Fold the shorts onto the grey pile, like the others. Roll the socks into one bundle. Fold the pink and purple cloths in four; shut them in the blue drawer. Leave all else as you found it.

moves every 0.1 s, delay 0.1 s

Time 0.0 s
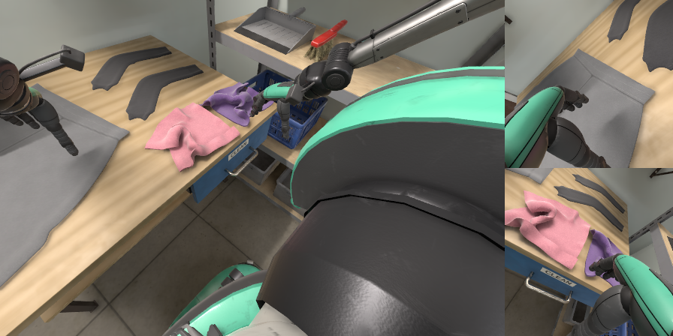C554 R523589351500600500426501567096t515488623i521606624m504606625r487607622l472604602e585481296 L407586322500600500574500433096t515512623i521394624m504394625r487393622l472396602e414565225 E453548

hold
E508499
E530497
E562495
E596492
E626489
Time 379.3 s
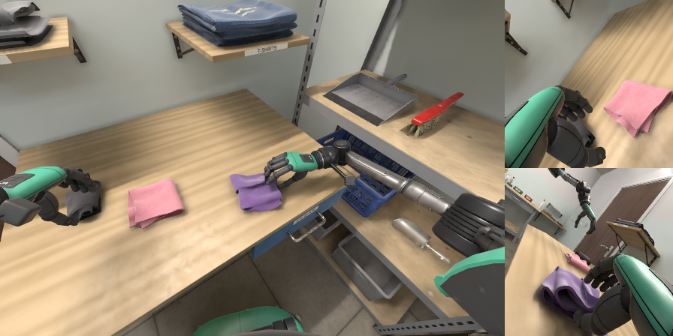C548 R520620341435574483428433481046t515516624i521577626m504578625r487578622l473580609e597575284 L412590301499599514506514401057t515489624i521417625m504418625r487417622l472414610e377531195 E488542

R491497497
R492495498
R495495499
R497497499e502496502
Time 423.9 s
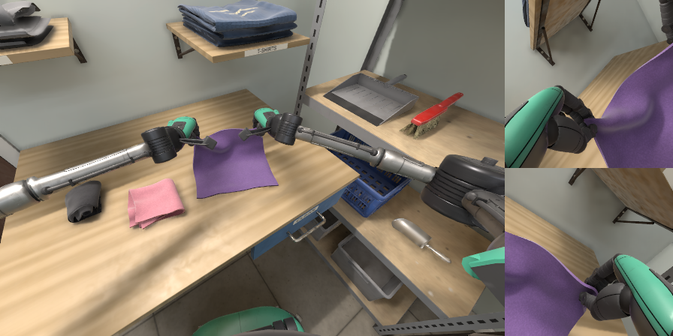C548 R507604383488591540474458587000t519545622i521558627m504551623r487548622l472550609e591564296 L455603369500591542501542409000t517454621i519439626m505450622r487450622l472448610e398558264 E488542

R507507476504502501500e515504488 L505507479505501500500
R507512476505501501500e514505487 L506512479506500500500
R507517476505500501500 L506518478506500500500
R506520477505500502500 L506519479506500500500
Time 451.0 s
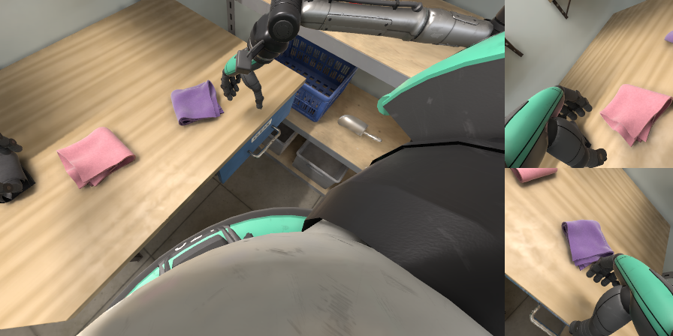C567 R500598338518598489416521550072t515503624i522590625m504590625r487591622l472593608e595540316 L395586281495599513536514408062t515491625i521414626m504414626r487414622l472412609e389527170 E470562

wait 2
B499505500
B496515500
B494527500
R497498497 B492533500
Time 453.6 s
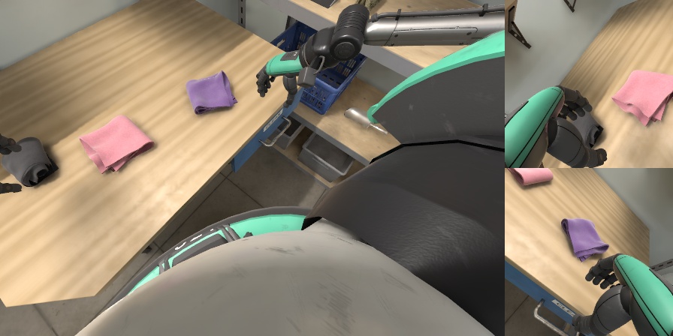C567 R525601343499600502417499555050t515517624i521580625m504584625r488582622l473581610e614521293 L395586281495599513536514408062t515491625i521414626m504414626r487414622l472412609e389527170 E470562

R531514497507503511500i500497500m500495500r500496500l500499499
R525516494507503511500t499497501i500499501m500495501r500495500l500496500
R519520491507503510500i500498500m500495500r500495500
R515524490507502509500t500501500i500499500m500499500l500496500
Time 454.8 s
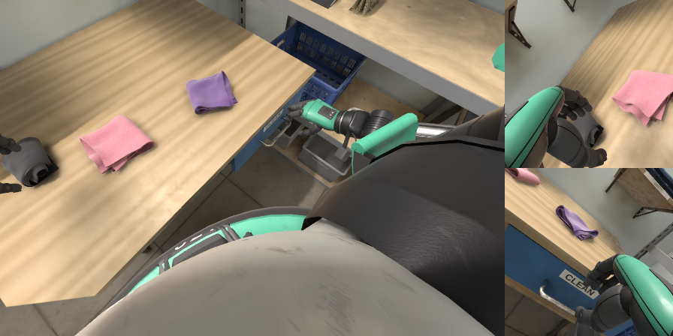C567 R539624336468592524427460556031t516526624i521570625m504574625r488571622l473574609e621538267 L395586281495599513536514408062t515491625i521414626m504414626r487414622l472412609e389527170 E470562

R504511500503501503500t499497500i500501500l500499500e498487530
R501515502503501502500t499500500e493488540
R499520504503501502500t500505499i500497500m500499500r500499500e488493548
R495522505503500503500t500499500i500499500m500497500e482498552
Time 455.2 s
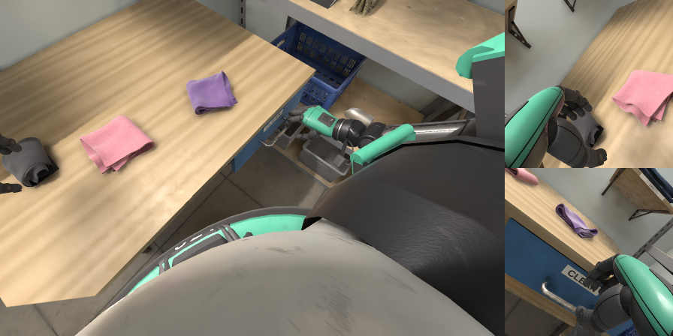C567 R540630336465589528430455555033t515524624i521571625m504574625r488571622l473573609e620534278 L395586281495599513536514408062t515491625i521414626m504414626r487414622l472412609e389527170 E470562

R491521507503500503500t500501500i500499500m500499500e479503549
R490515508502500502500t500497501i500501500m500498500
R492510506501500501500
hold
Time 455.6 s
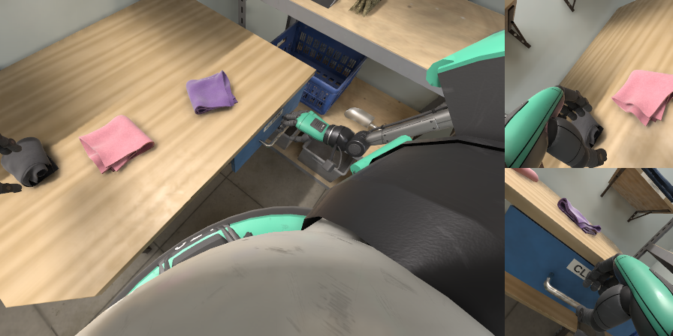C567 R537637339461587530431451553031t515524624i521570625m504571625r488570622l473573609e611535299 L395586281495599513536514408062t515491625i521414626m504414626r487414622l472412609e389527169 E470562

R499501500
hold
hold
R499502501
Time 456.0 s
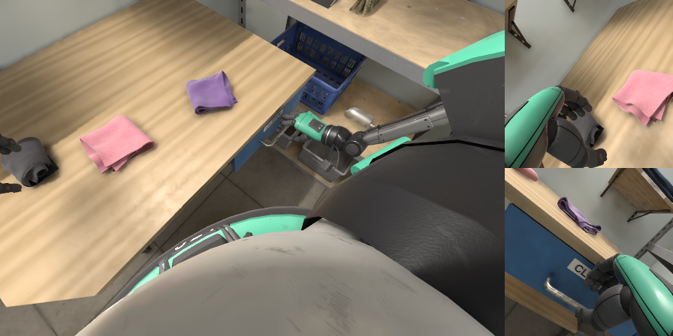C567 R536638340461587531431450553032t515523625i521570625m504571625r488570622l473573609e610535300 L395586281495599513536514408062t515491625i521414626m504414626r487414622l472412609e389527170 E470562

R498505502
R496509503
R495513504e488509514
R494516504e487513514
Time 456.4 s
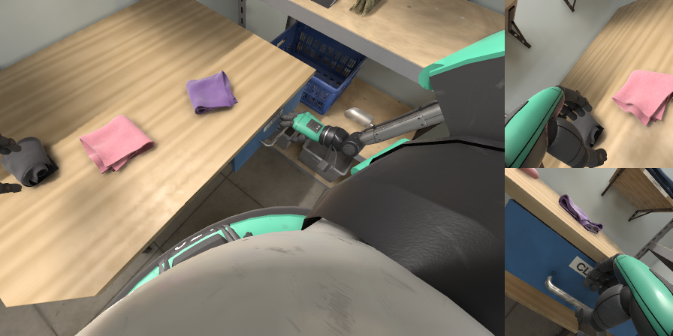C567 R535640340461587531431450553032t515523625i521570625m504571625r488570622l473573609e608536303 L395586281495599513536514408062t515491625i521414626m504414626r487414622l472412609e389527170 E470562

R494517504e487514513
R493516505e487514512
R494515505e489514509
R496512503e492511505
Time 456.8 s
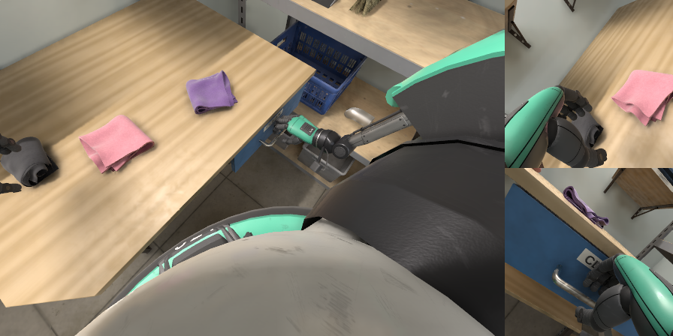C567 R533647342461587530431450553032t515523625i521570625m504571625r488570622l473573609e603541308 L395586281495599513536514408062t515491625i521414626m504414626r487414622l472412609e389527170 E470562

R497507502e496508502
hold
R500501500
hold
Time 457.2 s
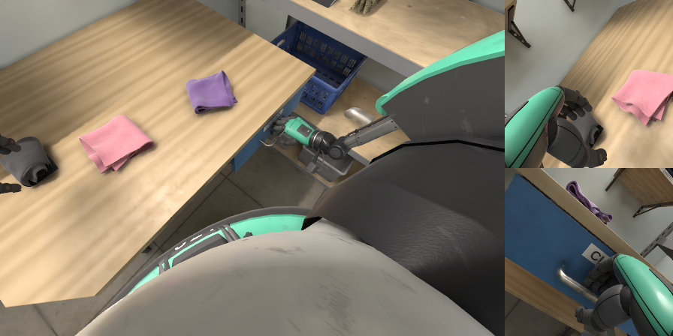C567 R532650343461587531431451553032t515523625i521570625m504571625r488570622l473573609e601544310 L395586281495599513536514408062t515491625i521414626m504414626r487414622l472412609e389527170 E470562

hold
R500500500t500503500i500498500m500498500r500497500l500498500
Rt500504500i500496500m500496500r500496500l500496500
Ri500496500m500496500
Rt500507499m500499500
Rt500502500m500499500r500497500l500498500
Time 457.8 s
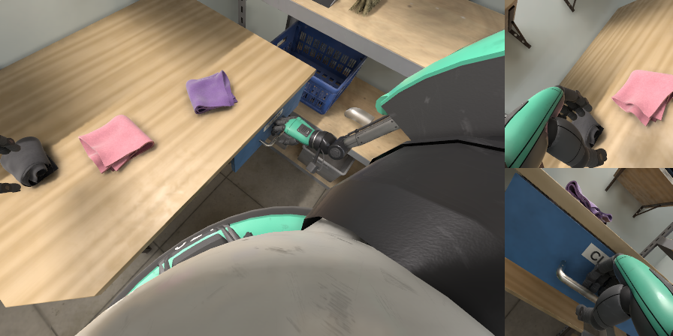C567 R532650343461587531431451553024t515527625i521566625m504567625r488567622l473569609e601544310 L395586281495599513536514408062t515491625i521414626m504414626r487414622l472412609e389527170 E470562

Rt500504500i500496500m500496500r500496500l500495500
Ri500496500
Rm500496500
Rt501507498i500497499m500499500
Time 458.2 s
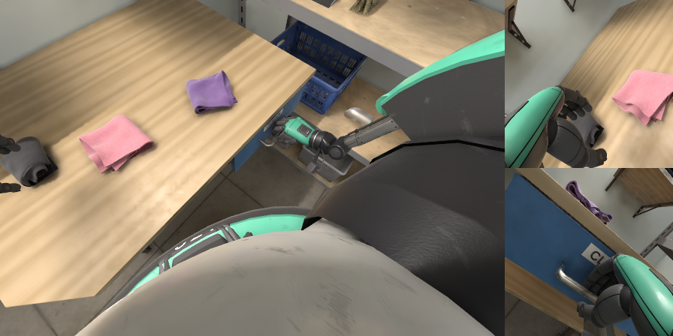C567 R532650343461587531431451553017t515531624i521563625m504564625r488563622l473565609e601544310 L395586281495599513536514408062t515491625i521414626m504414626r487414622l472412609e389527170 E470562

Rt499500500i500499500m500499500
Rt500504499i500498500r500495500l500496500
Rt501512496i500493498m500497499
Rt503525490i499487495m500493497r500495498
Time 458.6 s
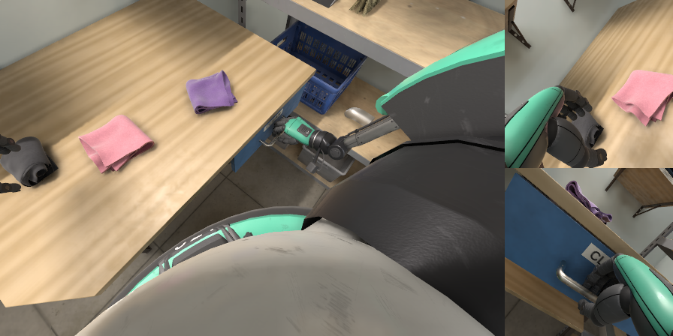C567 R532650343461587531431451553012t515534624i521561625m504562625r488562622l473563609e601544310 L395586281495599513536514408062t515491625i521414626m504414626r487414622l472412609e389527170 E470562

Rt503526488i499485494m500492497r500494498l500498500
Rt502521490i499487495m500495498
Rt502520491m500495498l500498500
Rt502518492r501494498
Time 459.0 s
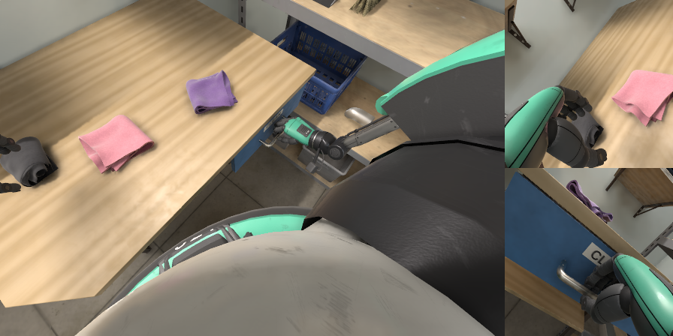C567 R532650343461587530431451553001t515541622i520557624m504558624r487559622l473559610e601544310 L395586281495599513536514408062t515491625i521414626m504414626r487414622l472412609e389527169 E470562

Rt503522489i500486495m501494498l500498499
Rt503524488r501494498l500498499
Rt503525488i499486495
Ri498486494m500494498l500499500
Rt503525487
Ri499485494r501494498
R501497500500501501500
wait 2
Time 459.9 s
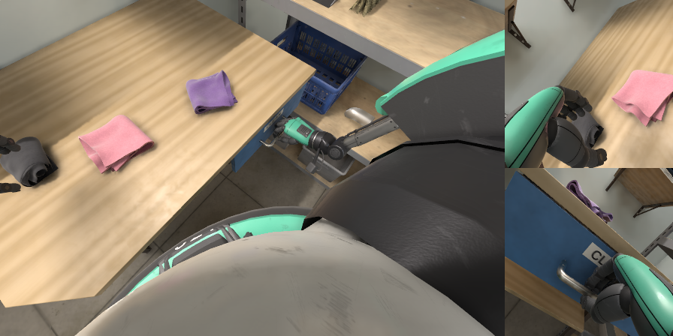C567 R532650343461587531431450553000t515542622i519556624m504556624r488558622l473559609e600544310 L395586281495599513536514408062t515491625i521414626m504414626r487414622l472412609e389527169 E470562

R502497499
R504497497
R507497494
R510497492e508499491
R511497491
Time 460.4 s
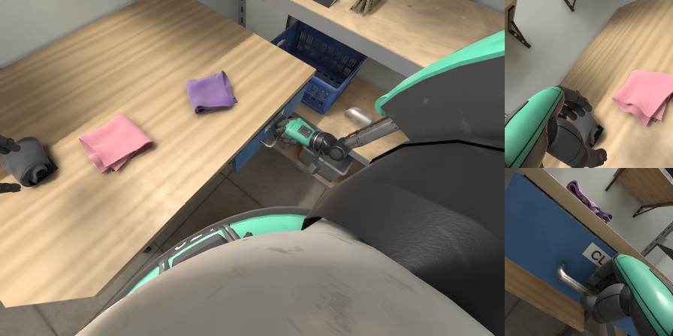C567 R533650342461587531432450553000t515542622i519556624m504556624r488558622l473559609e601544309 L395586281495599513536514408062t515491625i521414626m504414626r487414622l472412609e389527169 E470562

R512497490
R512497491
R512497490
R512497491
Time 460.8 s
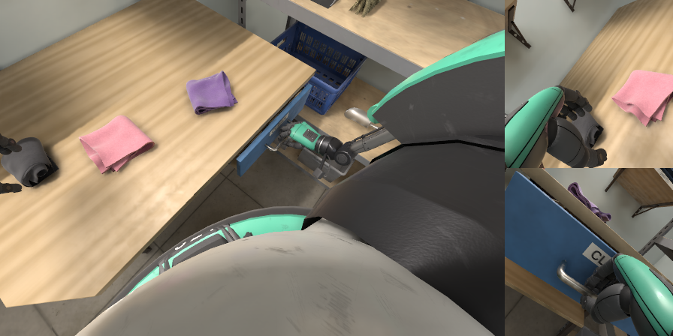C567 R537651338461587531431450553000t515542622i519556624m504556624r488558622l473559609e604544306 L395586281495599513536514408062t515491625i521414626m504414626r487414622l472412609e389527169 E470562

R511497491
R509497493
R506497495
hold
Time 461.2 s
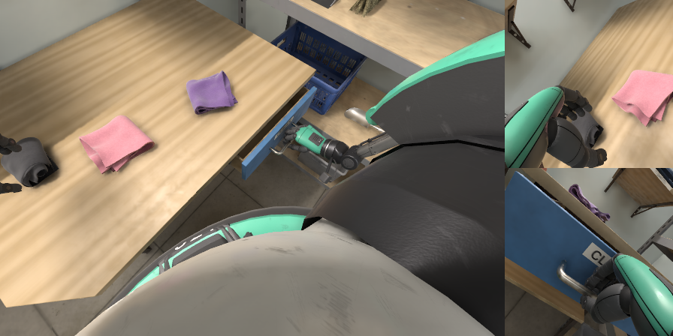C567 R541651335461587531432450553000t515542622i519556624m504556624r488558622l473559609e605543305 L395586281495599513536514408062t515491625i521414626m504414626r487414622l472412609e389527170 E470562

R502497499
hold
hold
R504497496
R509497493
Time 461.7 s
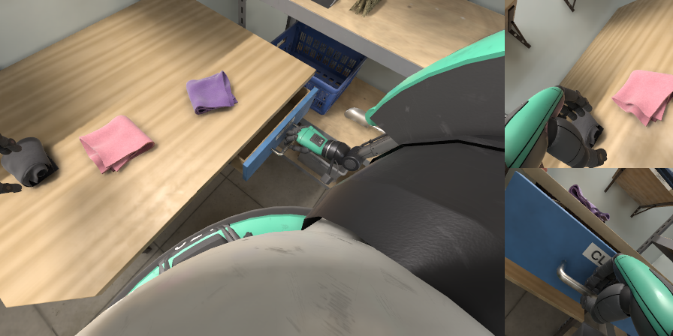C567 R541651335461587531432450553000t515542622i519556624m504556624r488558622l473559609e605543305 L395586281495599513536514408062t515491625i521414626m504414626r487414622l472412609e389527170 E470562

R516498487
R521497483
R525497480
R526497479
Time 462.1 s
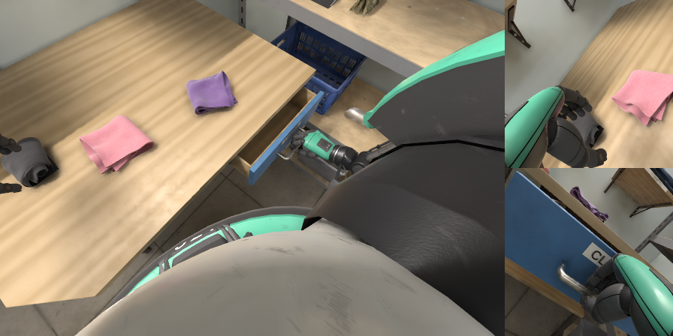C567 R547650330461587531431450553000t515542622i519556624m504556624r488558622l473559609e607542303 L395586281495599513536514408062t515491625i521414626m504414626r487414622l472412609e389527169 E470562

R525498480
R524498481t502525488l500498499
R522498482
R521498483
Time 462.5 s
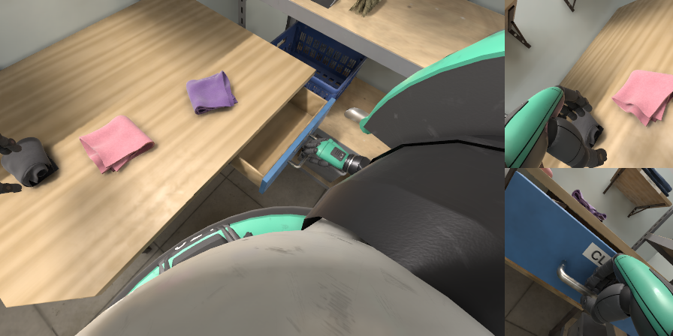C567 R557650323461587531432450553000t515542622i519556624m504556624r488558622l472559609e609540301 L395586281495599513536514408062t515491625i521414626m504414626r487414622l472412609e389527170 E470562

R519498484500500500500
R518497486
R516497487
R515498488
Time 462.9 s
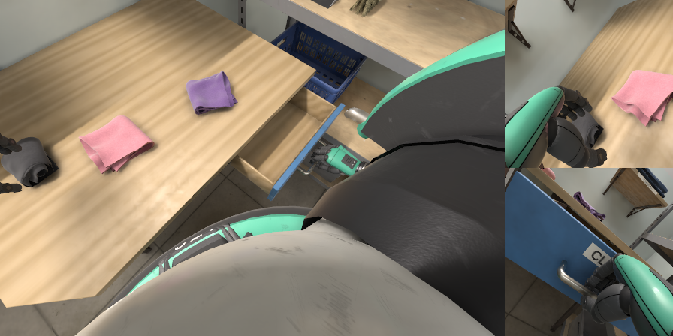C567 R564650317461587531431450553000t515542622i519556624m504556624r488558622l472559609e610540299 L395586281495599513536514408062t515491625i521414626m504414626r487414622l472412609e389527170 E470562

R514498489
R513497489
R512497490
R512497490e503500495
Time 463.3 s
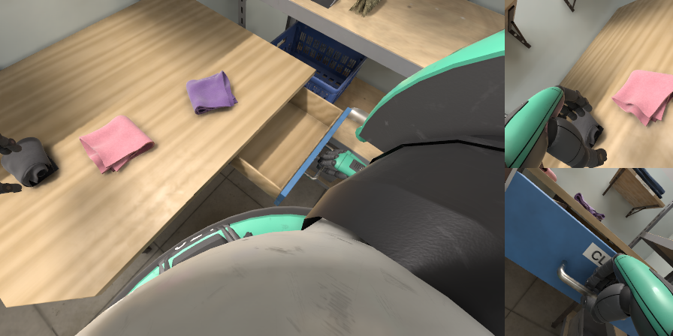C567 R569650313461587531431450553000t515542622i519556624m504556624r488558622l472559609e610540299 L395586281495599513536514408062t515491625i521414626m504414626r487414622l472412609e389527169 E470562

R511498491e503500495
R511498491
R508497493t503526487i501484493m500494497l501499500
R506497495
